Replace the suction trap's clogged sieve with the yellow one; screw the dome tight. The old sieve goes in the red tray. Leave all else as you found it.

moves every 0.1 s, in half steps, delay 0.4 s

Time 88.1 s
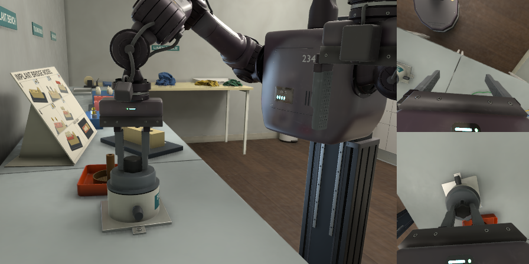C514 R471556400500600500400500496033e491474473 L549526343500600500558500419110e618451377

R504498505500608500500e504502494
R504498505500608500500e502504495
R504498505500610500500e502504495
R504498505500608500500e503504492
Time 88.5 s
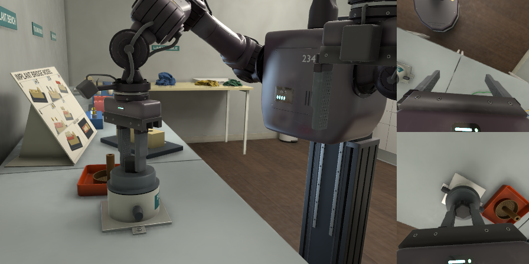C514 R470556400500600500430500571033e491474473 L549526343500600500558500419110e618451377

R504498505500608500500e502506493
R504498505500610500500e503504492
R504498505500610500500e504502494
R504498505500608500500e505502492
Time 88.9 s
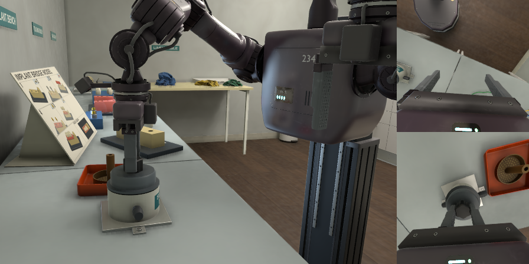C514 R470556400500600500506500600033e491474474 L549526343500600500558500419110e618451377

R503498503500608500500e505502492
R503498503500608500500e503504492
R503498503500608500500e502506493
R503498503500608500500e502504495
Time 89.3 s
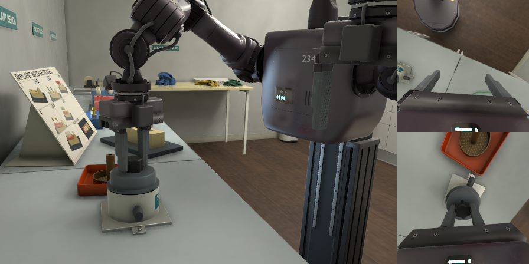C514 R470557401500600500578500562033e491474474 L549526343500600500558500419110e618451377

R503498503500598500500e504504494
R503498503500584500513e504504494
R501498504500550500500
hold
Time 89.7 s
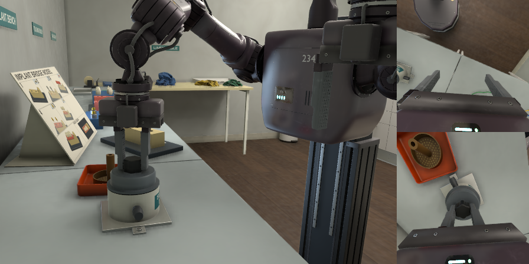C514 R471557401500600500599500485033e491474473 L549526343500600500558500419110e618451377

R501498504500502500500
R501498504
hold
hold
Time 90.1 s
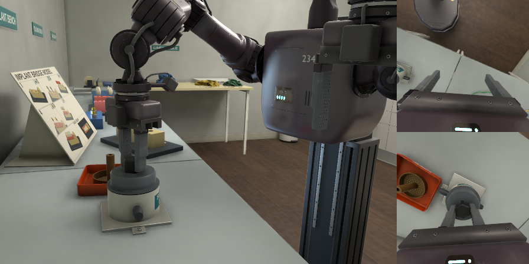C514 R471557401500600500573500432033e491474473 L549526343500600500558500419110e618451377

hold
R501498504500464500500
R501498504500426500500
R501498504498406501500e516480496
R501498504498396501500
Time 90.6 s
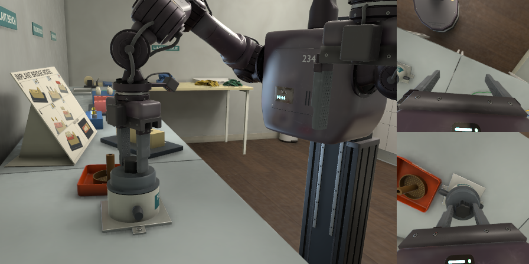C514 R471556401500600500572500431046e491474473 L549526343500600500558500419110e618451377

R500498504500392500500
R501500504500390500500e510496492
R501500504500390500500e502506493
R500500504500392500500e498508494
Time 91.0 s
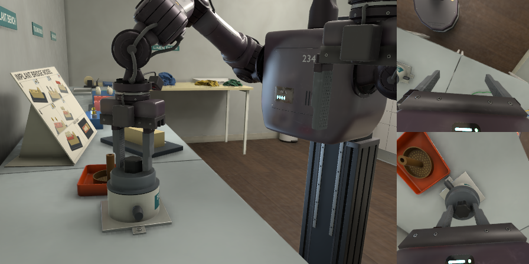C514 R471556401500600500598500481046e493472474 L549526343500600500558500419110e618451377

R501498504500392500500e502504493
R501498504500390500500e502502495
R501498504500390500500e504502494
R501498502500390500500e502504495
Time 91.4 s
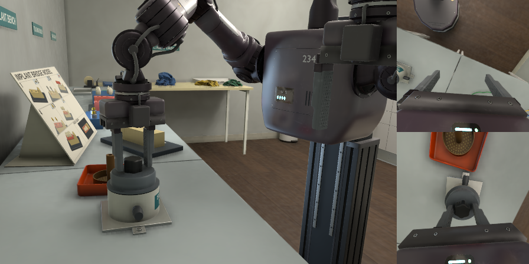C514 R471556401500600500580500560046e495469474 L549526343500600500558500419110e618451377

R501500502498390501500e500506496
R501500504498392501500e500504496
R501498504500392500500e502504495
R501498502500390500500e502504493
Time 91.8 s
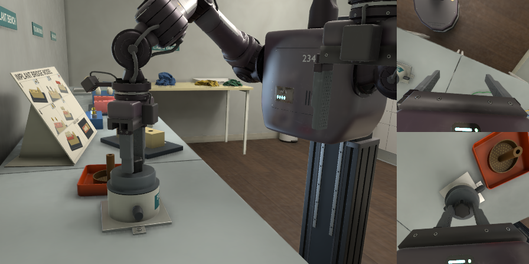C514 R471556401500600500510500600046e495469473 L549526343500600500558500419110e618451376

R501500504500390500500e502502495
R500498504500392500500e502504495
R501498502498390501500e500506496
R501498502498390501500e502504495
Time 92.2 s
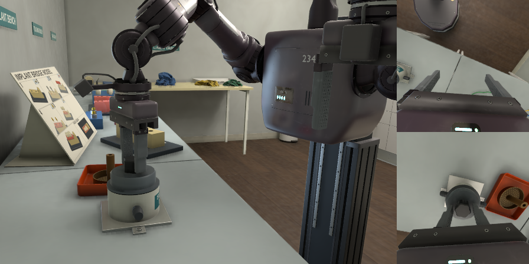C514 R471556401500600500433500574046e495469474 L549525343500600500558500419110e618451377

R500498504500390500500e502502495
R501498504500392500500e502504493
R501498504500392500500e502504493
R501500504500392500500e502504493
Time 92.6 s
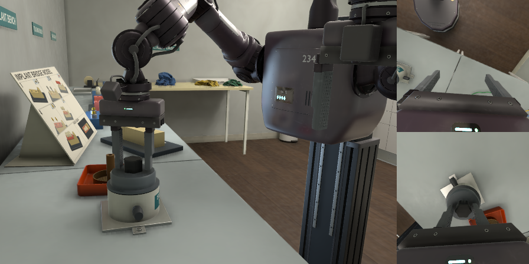C514 R471557400500600500400500500046e495469474 L549526343500600500558500419110e618451377

R501498502500400500500
R501498504500416500500e511496494
R501498504500452500500
R501500504500484500500
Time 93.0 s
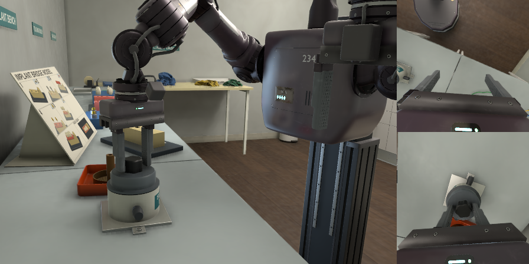C514 R471556401500600500433500426046e495468474 L549526343500600500558500419110e618451377

hold
R500498504500500500460
R501498504500500500460
R501498504498500501460
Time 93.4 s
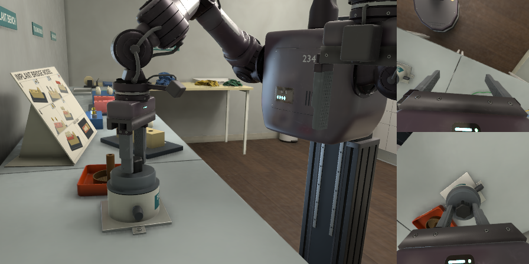C514 R471556401500600500477500403046e497467473 L549526343500600500558500419110e618451377

hold
R500500506500502500465
hold
hold
hold
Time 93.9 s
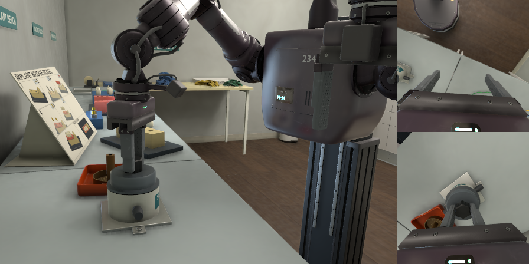C514 R471556400500600500477500403034e497467474 L549526343500600500558500419110e618451377

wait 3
R500500504500536500500
R500500504500574500500
R500500506500596500500
R500500506499604498500
R500500506499608498500
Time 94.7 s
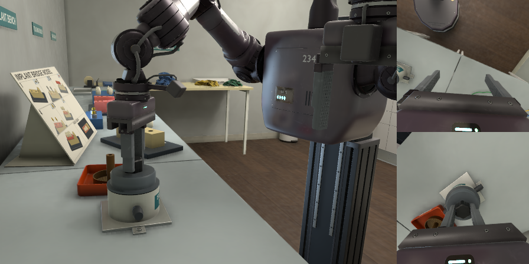C514 R471556400500600500474500404034e497467474 L549526343500600500558500419110e618451377

R502500506499610498500
R503500507499610498500e492518495
R503500507499610498500e499506496
R503500507499610498500e500504496
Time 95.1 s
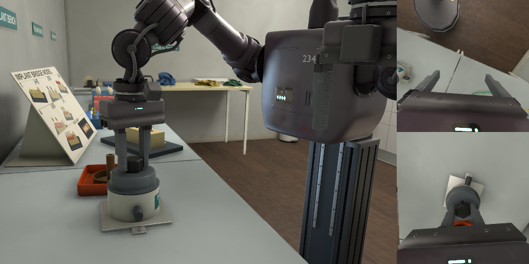C514 R471556400500600500416500446034e493471473 L549526343500600500558500419110e618451377

R503500507500610500500e503502497
R505500507500610500500e502504495
R505500507500610500500e500506496
R505500507500610500500e500506496
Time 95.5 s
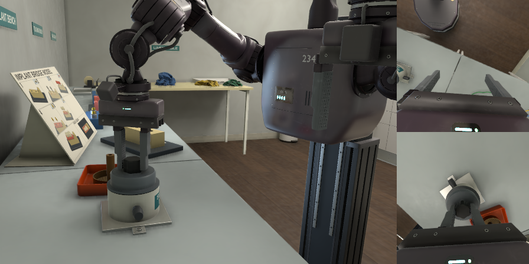C514 R470556400500600500404500526034e491474473 L549526343500600500558500419110e618451377

R505500507500610500500e502504495
R505500507500610500500e500506496
R504500505500610500500e501506497
R506500504500610500500e502504495
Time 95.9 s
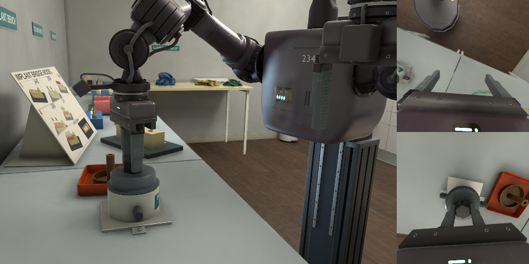C514 R470556400500600500455500589034e491474473 L549526343500600500558500419110e618451377

R506500504500608500500e504502494
R506500504500608500500e503502497
R505500502500610500500e501506497
R503500503500610500500e500508494
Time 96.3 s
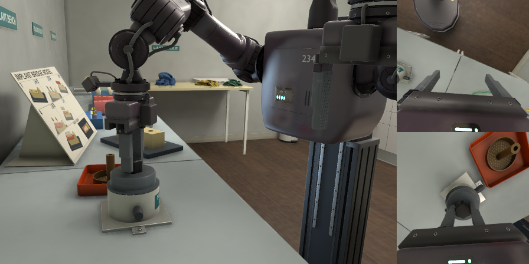C514 R470556401500600500536500593034e491474473 L549526343500600500558500419110e619451377

R503500503500608500500e502506493
R503500503500608500500e502504495
R503500503500608500500e504502494
R503500503500600500500e502504495
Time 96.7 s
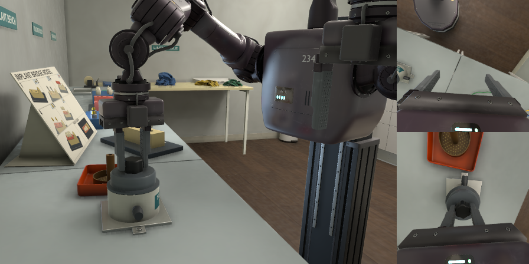C514 R470557401500600500593500536034e491474473 L549526343500600500558500419110e618451377

R501500504500584500512
R501500504500550500500
hold
hold
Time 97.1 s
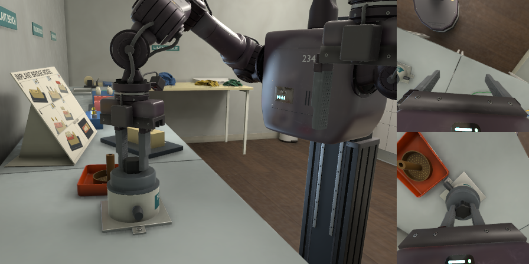C514 R471557401500600500590500456034e491474474 L549526343500600500558500419110e618451377

hold
R501498502
hold
hold
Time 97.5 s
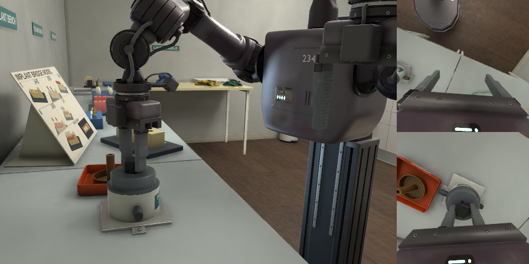C514 R471557401500600500572500431041e490476474 L549526343500600500558500419110e618451377

hold
R501498504500464500500
R501498504500426500500
R501498504500406500500e518480495
R501500504498396501500
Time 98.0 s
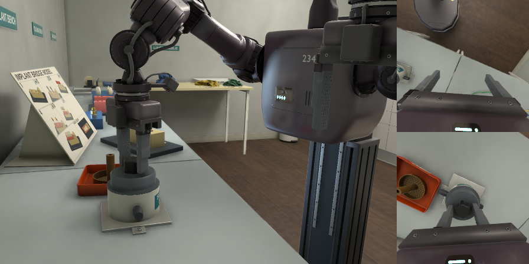C514 R471557401500600500573500431046e490476473 L549526343500600500558500419110e618451377

R501498504498392501500
R500498504500392500500
R500498504500392500500e510498492
R501500504500392500500e500508494
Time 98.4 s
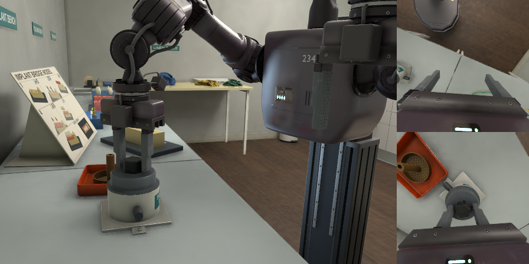C514 R471557401500600500596500471046e492473473 L549526343500600500558500419110e618451377

R501500504500390500500e500506494
R501498504498390501500e500502496
R501498504498392501500e504500494
R501498504500392500500e503504492
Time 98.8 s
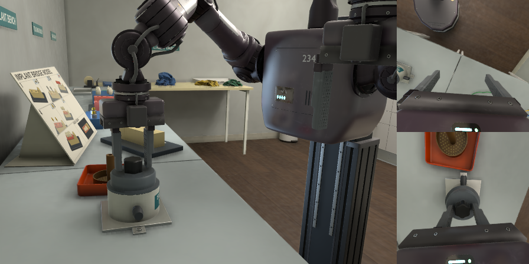C514 R471556401500600500586500551046e495469474 L549526343500600500558500419110e618451377

R501500502500390500500e503506490
R501500502498390501500e502504493
R501500504498390501500e500504496
R501498504500390500500e500506494
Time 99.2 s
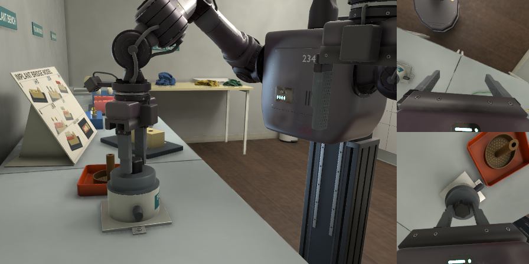C514 R471557401500600500520500598046e495469474 L549526343500600500558500419110e618451377

R501498504500392500500e503504492
R501498502500392500500e502504495
R501498502498390501500e500506496
R501498502498390501500e502502495
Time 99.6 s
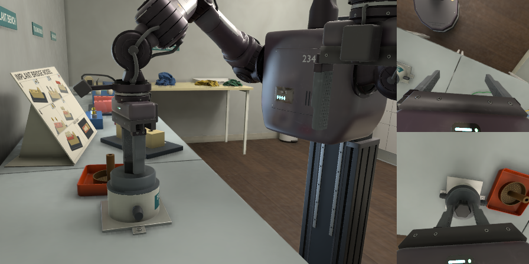C514 R471557401500600500441500581046e495469474 L549526343500600500558500419110e618451377

R500500504500390500500e502502495
R500498504500390500500e502506493
R501500504500392500500e502506493
R501500504500394500500e502504495
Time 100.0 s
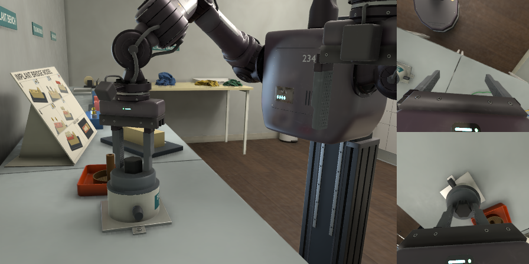C514 R471557400500600500401500510046e495469474 L549526343500600500558500419110e618451377

R501498504500400500500
R501498504500416500500
R501496504500450500500
hold
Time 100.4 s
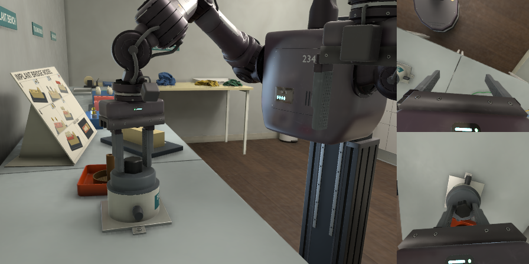C514 R471557401500600500425500433046e495469474 L549526343500600500558500419110e618451377

hold
R501500502498500501460
R501500502498500501460
R501498504500502500460
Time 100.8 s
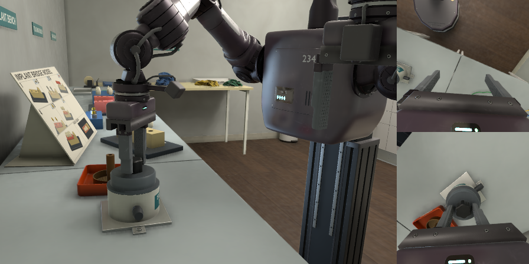C514 R471557401500600500476500403046e497466473 L549526343500600500558500419110e618451377

hold
R501498502500500500461
hold
hold
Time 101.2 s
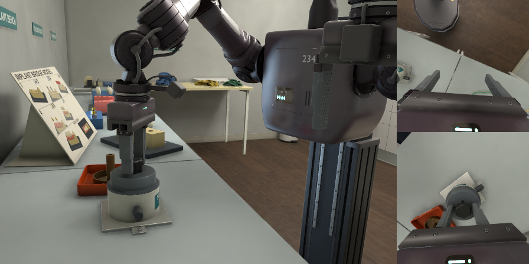C514 R471557401500600500477500403046e497466474 L549526343500600500558500419110e618451377

hold
hold
hold
hold
R502500506500524500500
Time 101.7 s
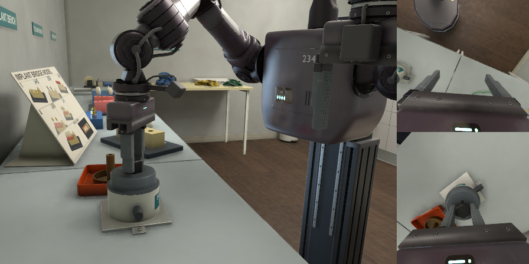C514 R471557400500600500477500403034e497466473 L549526343500600500558500419110e618451377

R502500506500552500500
R502500506500578500500
R502500506500596500500
R502500506500606500500
R502500506500608500500
R502500506499608498500
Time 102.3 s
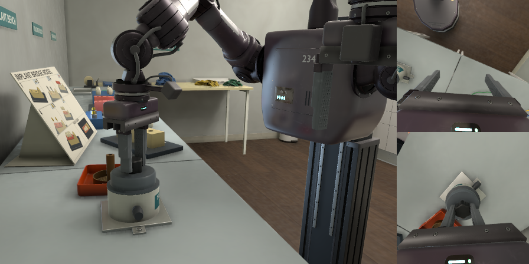C514 R471557400500600500452500412034e496467474 L549526343500600500558500419110e618451377

R502500506499608498500e490522495
R502500506500608500500e498510494
R502500506500608500500e501504497
R503500507499608498500e499506496
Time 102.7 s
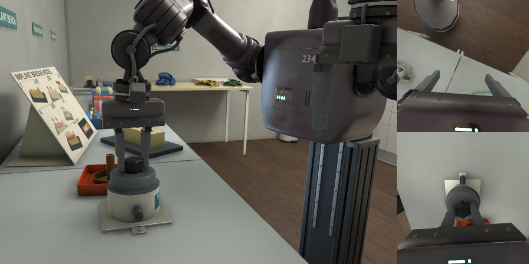C514 R471557400500600500404500472034e492472473 L549526343500600500558500419110e618451377

R505500507500608500500e500506496
R504500505500608500500e501506497
R504500505500604500500e502506495
R504500505500586500500e502504495
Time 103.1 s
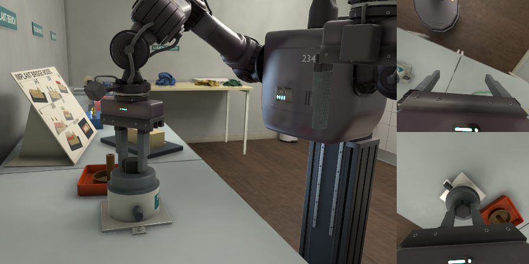C514 R470557400500600500414500551034e491474473 L549526343500600500558500419110e618451377

R504500505500566500500e502502499
R504500505500554500500e504500499
R504500505500548500500
R504500505500546500500
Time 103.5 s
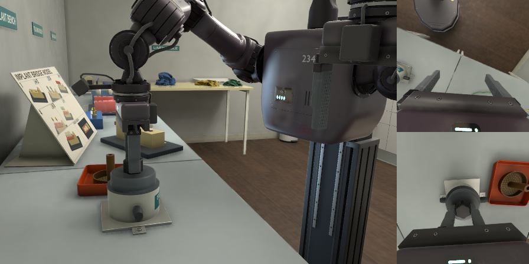C514 R470557400500600500475500597034e491475473 L549526343500600500558500419110e618451377

R504500505498546501500e501502497
R504500505498546501500
R504500505500546500500e502502495
R504500505500546500500
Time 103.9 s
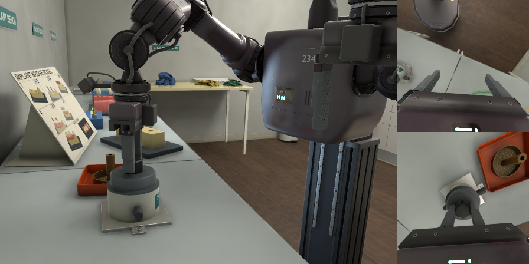C514 R470557401500600500516500599034e491474473 L549526343500600500558500419110e618451377

R504500505498546501500e500502496
R504500505500546500500
R503500503500544500500e503504497
R503500503500546500500
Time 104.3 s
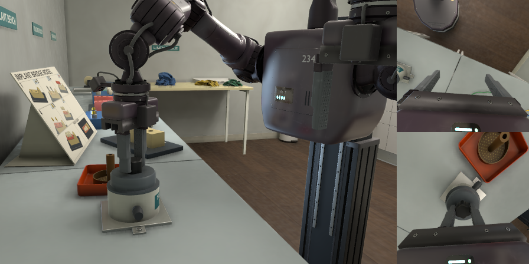C514 R470557401500600500549500587034e491474473 L549525343500600500558500419110e618451377

R503500503500546500500
R503500503500546500500e503502497
R503500503500544500500
R503500503500534500500
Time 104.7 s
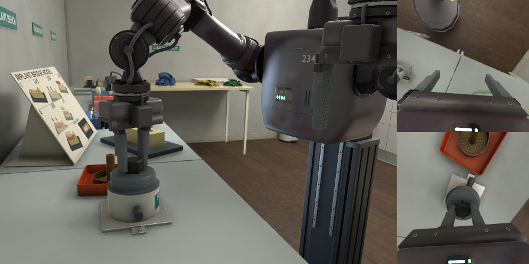C514 R470557401500600500575500566034e491474473 L549526343500600500558500419110e618451377

R503500503500522500500
R503498503500518500500e503500497
R501498504500500500500
hold
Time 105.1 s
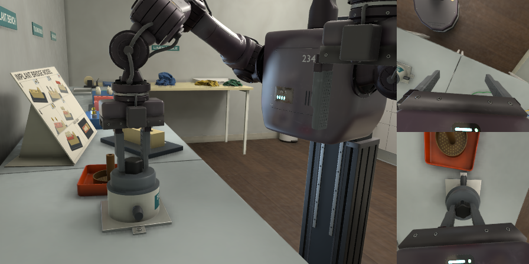C514 R470557401500600500592500538034e491475473 L549526343500600500558500419110e618451377

hold
hold
hold
R501498504500510500500
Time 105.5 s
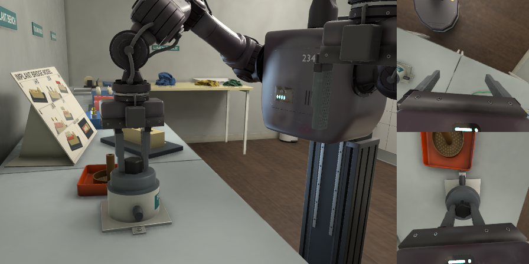C514 R471557401500600500593500536034e491474473 L549526343500600500558500419110e618451376

R501498504500522500500
R501498504500528500500e504504494
R501498504500534500500
R500498504500526500500
R500498506
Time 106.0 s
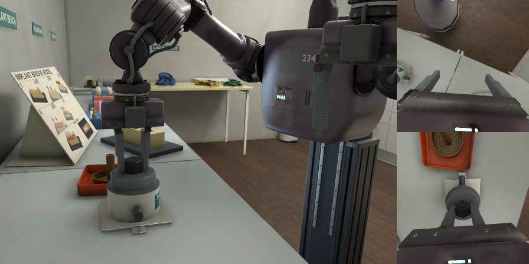C514 R471557401500600500594500534034e491474473 L549526343500600500558500419110e618451376

hold
hold
R500498506500510500512
hold
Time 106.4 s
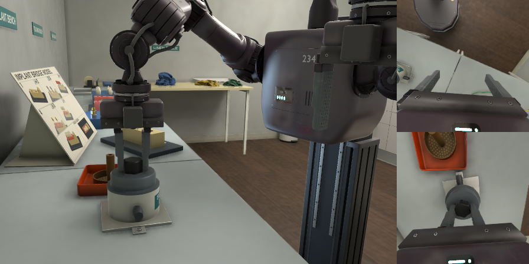C514 R471557400500600500597500523034e491474473 L549526343500600500558500419110e618451377

hold
hold
R501500504500506500500
hold
R501494502500502500540
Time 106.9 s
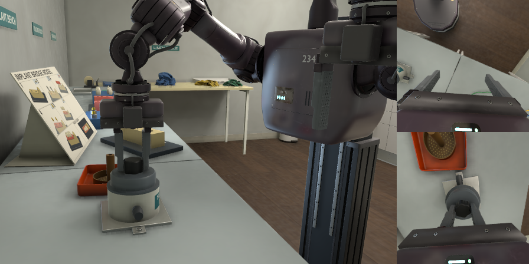C514 R471557400500600500598500522042e491474473 L549526343500600500558500419110e618451377

R501484502500500500540
R501464504500500500540e517482494
R501442504500500500535e530466495
R501430504e536464493
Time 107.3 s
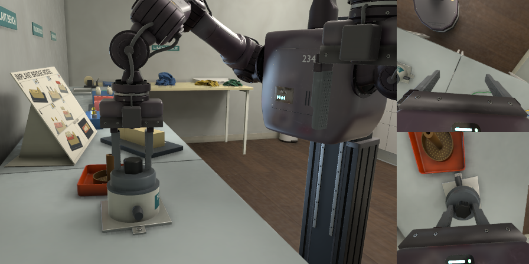C514 R470557401500600500598500518053e491475473 L549526343500600500558500419110e618451377

R503428503e540466491
R501438504e537472490
R500458504
R500478504
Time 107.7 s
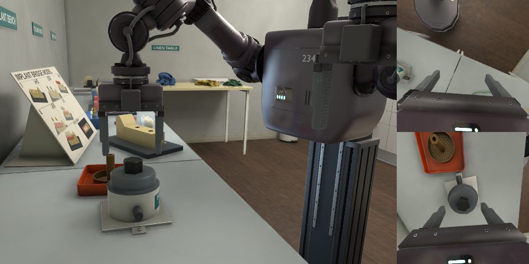C514 R470547401500600500598500518086e494470473 L549526343500600500558500419110e618451377

R501492504
R501498504
hold
hold
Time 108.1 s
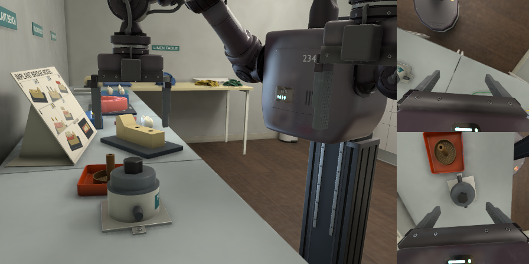C514 R471536401500600500598500519110e501463473 L550526343500600500558500419110e618451376

hold
hold
hold
hold
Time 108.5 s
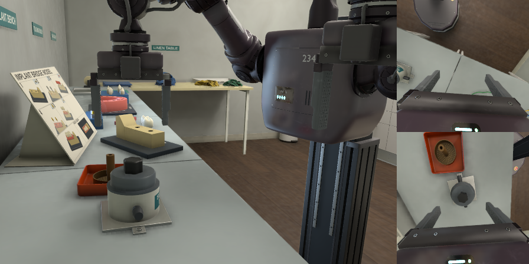C514 R471535400500600500598500518110e502463472 L549526343500600500558500419110e618451376

hold
hold
hold
hold
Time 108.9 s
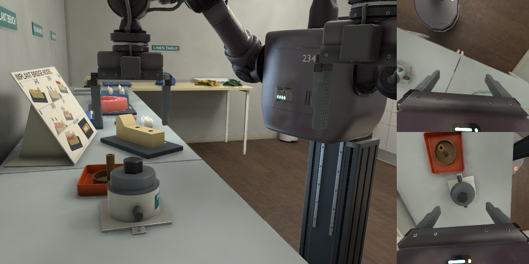C514 R471535400500600500598500518110e502463472 L549526343500600500558500419110e618451376

done
